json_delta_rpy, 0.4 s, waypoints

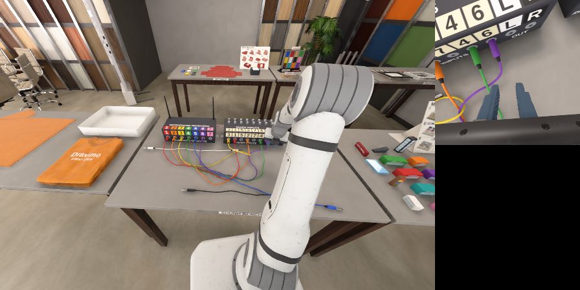R 557 -239 942, 30 -14 -94, -44 -90 -1, 24. Base. Camera 6 139 1490, 73 -10 -68, -13 -99 0

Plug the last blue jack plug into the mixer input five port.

{"arm": {"position": {"x": -102.1, "y": -44.7, "z": -3.9}, "rotation": {"roll": -0.3, "pitch": 0.5, "yaw": -26.4}}, "base": {"forward": -0.1, "left": 0.0, "turn_left": 0.0}}
